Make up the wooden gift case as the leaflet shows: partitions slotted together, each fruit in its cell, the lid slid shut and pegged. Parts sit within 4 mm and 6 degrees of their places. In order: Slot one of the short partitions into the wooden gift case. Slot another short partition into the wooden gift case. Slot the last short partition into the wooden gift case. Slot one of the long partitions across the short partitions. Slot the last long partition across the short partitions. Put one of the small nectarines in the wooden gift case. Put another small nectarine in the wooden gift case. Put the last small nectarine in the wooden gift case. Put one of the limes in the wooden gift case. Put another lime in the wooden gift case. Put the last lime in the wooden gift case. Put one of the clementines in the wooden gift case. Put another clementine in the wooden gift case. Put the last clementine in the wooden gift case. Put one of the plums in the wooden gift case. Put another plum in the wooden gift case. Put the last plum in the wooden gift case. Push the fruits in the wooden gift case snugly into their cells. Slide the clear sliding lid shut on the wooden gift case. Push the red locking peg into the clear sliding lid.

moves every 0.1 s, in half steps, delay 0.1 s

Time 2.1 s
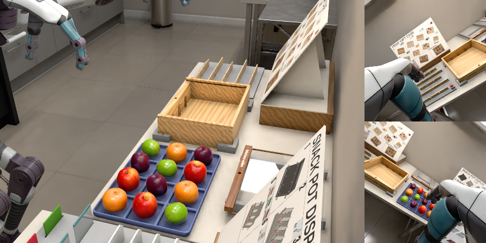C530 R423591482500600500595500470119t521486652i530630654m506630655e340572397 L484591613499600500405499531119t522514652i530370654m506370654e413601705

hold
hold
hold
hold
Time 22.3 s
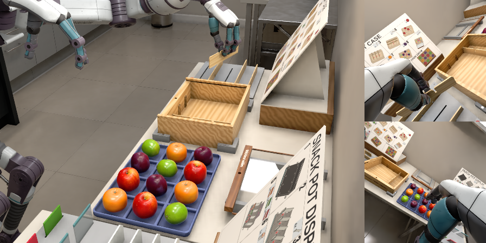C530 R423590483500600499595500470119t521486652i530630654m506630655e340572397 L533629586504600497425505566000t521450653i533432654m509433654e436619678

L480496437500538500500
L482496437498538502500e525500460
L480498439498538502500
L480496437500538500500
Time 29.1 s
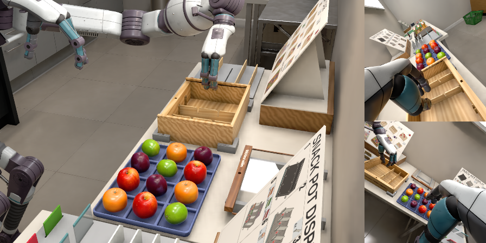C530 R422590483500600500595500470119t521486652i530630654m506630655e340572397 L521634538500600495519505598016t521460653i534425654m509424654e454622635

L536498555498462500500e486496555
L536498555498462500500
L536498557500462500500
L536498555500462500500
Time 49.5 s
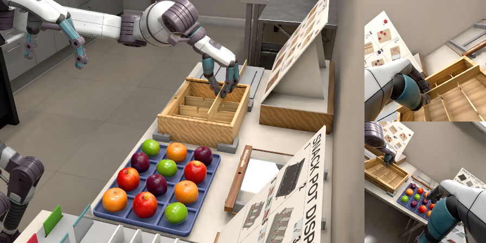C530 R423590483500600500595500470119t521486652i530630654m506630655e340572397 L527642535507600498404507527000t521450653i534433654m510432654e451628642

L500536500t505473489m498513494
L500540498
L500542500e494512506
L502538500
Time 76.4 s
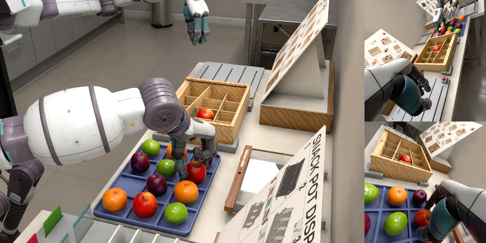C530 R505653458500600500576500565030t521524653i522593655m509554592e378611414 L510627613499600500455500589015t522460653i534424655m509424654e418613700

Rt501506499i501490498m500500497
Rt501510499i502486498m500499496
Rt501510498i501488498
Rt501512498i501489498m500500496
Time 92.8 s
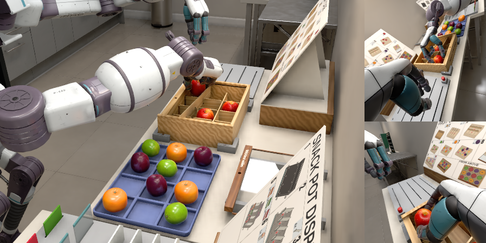C530 R511646559476581554592500540026t522527653i522590654m509555578e409615449 L510627613499600500455500589015t522460653i534424655m509424654e418613700

hold
hold
hold
hold
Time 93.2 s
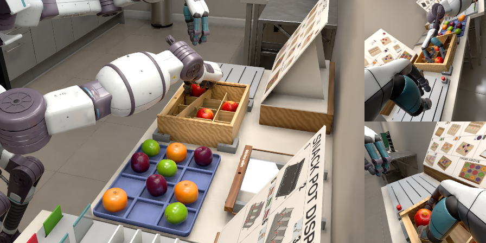C530 R511648559476581554592500540026t521526653i522589654m509555578e409616450 L510627613499600500455500589015t522460653i534424655m509424654e418613700

hold
Rt500495500i500503500
Rt499492500i499504500
Rt499490500i499505500
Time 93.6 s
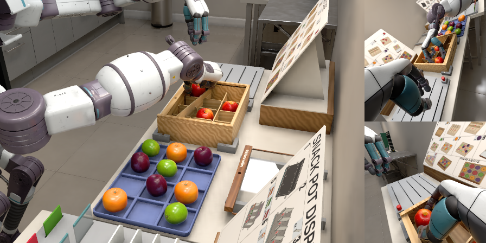C530 R511648559476581554592500540026t521526653i522590654m509555578e409616449 L510627613499600500455500589015t522460653i534424655m509424654e418613700

R498500500t499490500i500502500
Ri500501500
Rt501492501i500499500
Rt502494501i501497500
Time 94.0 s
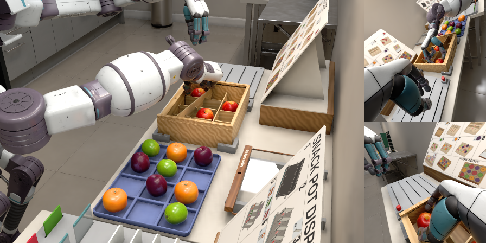C530 R511648559476581554592500540031t519523652i522593654m509555578e409616449 L510627613499600500455500589015t522460653i534424655m509424654e418613700

Rt502496501i500496500
Rt503497501i500498500
Rt504498502i499500500
Rt504499501i500501500
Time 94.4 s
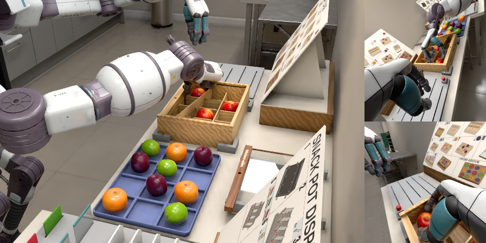C530 R511648559476581554592500540029t519523652i522590654m509555578e409616449 L510627613499600500455500589015t522460653i534424655m509424654e418613700

Ri500501500
R498498502t502499500i500503500m500499510
R500478496t502498500
R501452488
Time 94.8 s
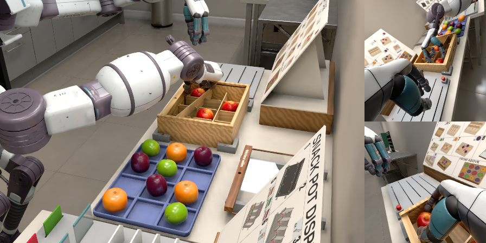C530 R511648559476581554592500540028t520524653i522592654m509554583e409616449 L510627613499600500455500589015t522460653i534424655m509424654e418613700

R494434470496498496500t502497500m500500507
R479436448490494493500t500499500e486454465
R465456425485488491500e471460448
R454480411481484487500t499501500e456474435
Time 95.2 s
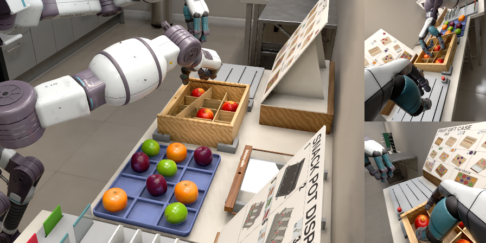C530 R508635551478584549590499543032t522522653i522593654m509554592e407610445 L510627613499600500455500589015t522460653i534424655m509424654e418613700

R448496402479484487500e449484430
R449498400479484487500e446484432
R447498400479482487500e444486436
R447500400477482486500e444486440
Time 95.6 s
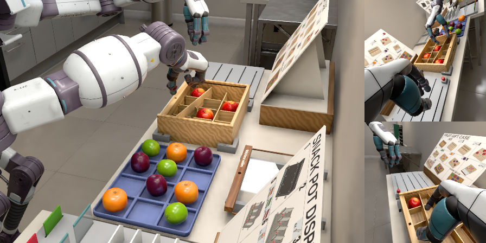C530 R498634529483593533585496553031t521523653i522593654m509554593e397605431 L510627613499600500455500589015t522460653i534424655m509424654e418613700

R447498400477482486500e438486440
R447500400479482489500e438488444
R447500400479484489500e437488448
R446506402477484486500e431490447
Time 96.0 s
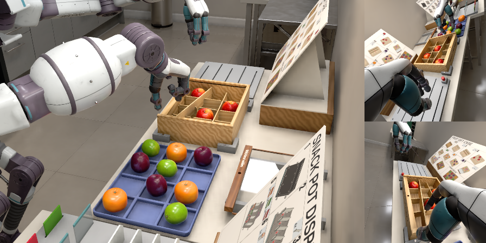C530 R487634508491598517577497564031t521523653i522593654m509554593e384602418 L510627613499600500455500589015t522460653i534424655m509424654e418613700

R448518406479484487500e431498451
R454530417481484491500e437506460
R470540442486490495500e458512475
R486540471492496497500e475512486
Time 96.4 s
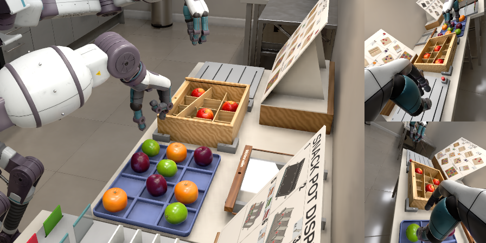C530 R477638488499600502570499572031t521523653i522593654m509554593e369602407 L510626613499600500455500589015t522460653i534424655m509424654e418613700

R497528492498498500500
R500510498
hold
hold
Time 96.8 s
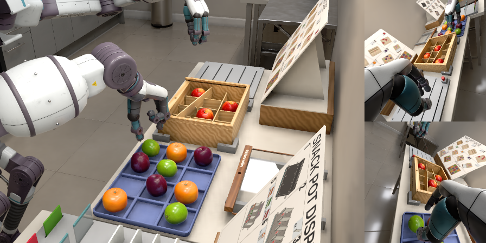C530 R476643486500600500569500573031t521523653i522593654m509554593e366604405 L510627613499600500455500589015t522460653i534424655m509424654e418613700

R498516502t500496500i499504500
R498534504
R498548502t500496500
R498550502
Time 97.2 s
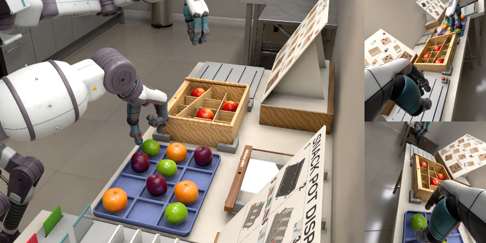C530 R476647487500600500569500573035t521520653i521596654m509554593e365606405 L510627613499600500455500589015t522460653i534424655m509424654e418613700

R498546502i500501500
R500532500e498508500
R500516500
R500504500
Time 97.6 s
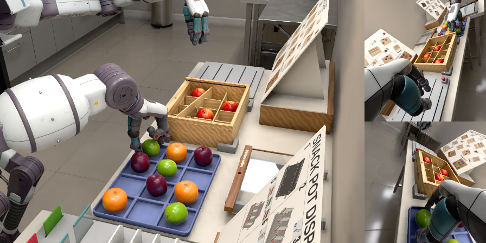C530 R476656487500600500569500573037t521518653i521597654m509554593e365609405 L510627613499600500455500589015t522460653i534424655m509424654e418613700

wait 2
Rt500502500i500498500
Rt500505500i500495500
Rt500505500
Rt500504500i501495500
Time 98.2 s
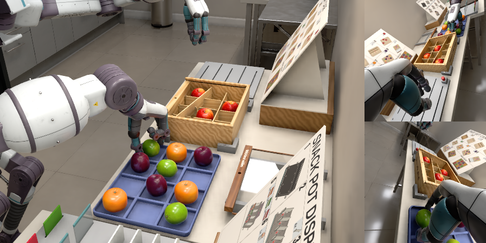C530 R476656487500600500569500573033t521521653i521595654m509554593e365609405 L510627613499600500455500589015t522460653i534424655m509424654e418613700

Rt500504500i501495500
hold
Rt500504500i500496500
Rt500504500i500496500
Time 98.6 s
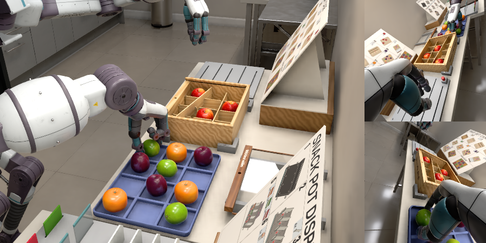C530 R476656487500600500569500573026t521526653i522590655m509554593e365609405 L510627613499600500455500589015t522460653i534424655m509424654e418613700

Rt500499500i499500500
Rt500504499i500496499m500500499
Rt501508498i501492498m500500496
Rt501511498i502489498
Rm500500496
Rt501511498i502489498m500500496
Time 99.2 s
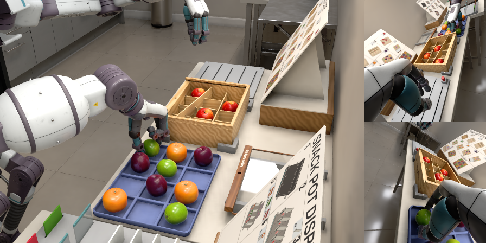C530 R476656487500600500569500573023t521527653i523588654m509554589e365609405 L510627613499600500455500589015t522460653i534424655m509424654e418613700

Ri501490498m500500496
Rm500500496
Rm500500496
hold
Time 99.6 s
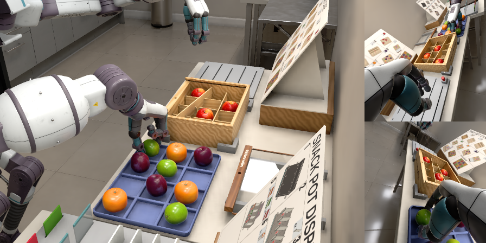C530 R476656487500600500569500573023t521528653i523587654m509554584e365609405 L510627613499600500455500589015t522460653i534424655m509424654e418613700

Rm500500496
R500498500
R500490500
R500478500m500502498
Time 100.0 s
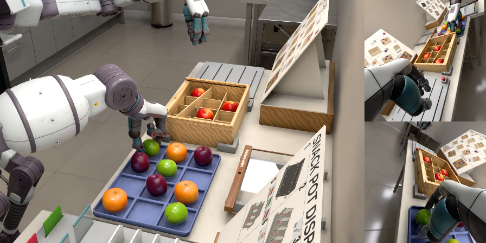C530 R476656487500600500569500573023t521528653i522587654m509554580e365609405 L510627613499600500455500589015t522460653i534424655m509424654e418613700

R500470500
R500462500
R500440502
R502420506e510464503
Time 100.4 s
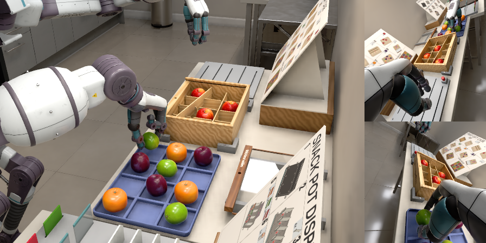C530 R476649487500600500569500573024t521528653i522587654m509556578e365607405 L510627613499600500455500589015t522460653i534424655m509424654e418613700

R512416525500498500500e529458514
R523426546500496500500e546462525
R535454571500494502500e565476540
R544482585498492502500e575488551
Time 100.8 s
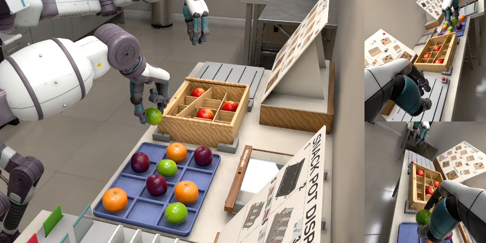C530 R479633493500600500567500574024t521528653i522587654m509556578e370600408 L510627613499600500455500589015t522460653i534424655m509424654e418613700

R548498593500492500500e576494557
R546500593500492498500e572496559
R546500593500492498500e568498561
R546500593500492498500e568498565
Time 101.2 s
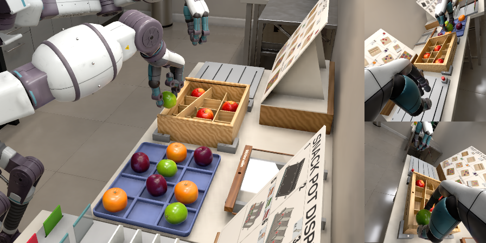C530 R488632513499600500563501578024t521528653i522587654m509556578e386598420 L510627613499600500455500589015t522460653i534424655m509424654e418613700

R546502593500492498500e566496569
R546500593500492498500e563496572
R544498591500494498500e559496574
R541498583500494498500e551498570
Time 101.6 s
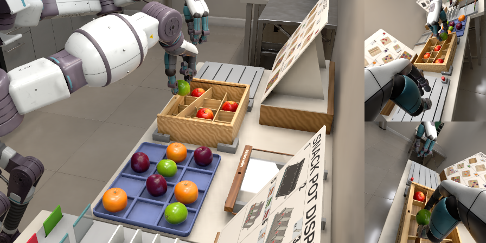C530 R498632533499600500558501582024t521528653i522587654m509556578e400597434 L510627613499600500455500589015t522460653i534424655m509424654e418613700

R532498564500494498500e536500555
R521500542e526496538
R511500521
hold
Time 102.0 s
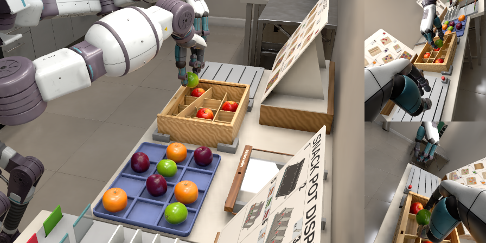C530 R504632545499600499555501583024t521528653i522587654m509556578e409596447 L510627613499600500455500589015t522460653i534424655m509424654e418613700

hold
hold
R498516500
R498534502
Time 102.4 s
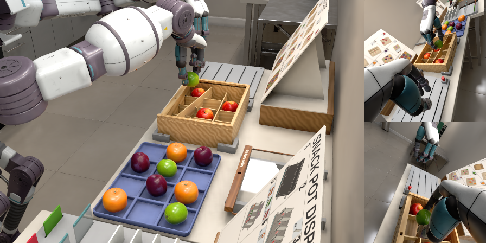C530 R504632545500600500555500583024t521528653i522587654m509556578e410596448 L510627613499600500455500589015t522460653i534424655m509424654e418613700

R498548502
R498548502
R496546502
R498538502e498516498
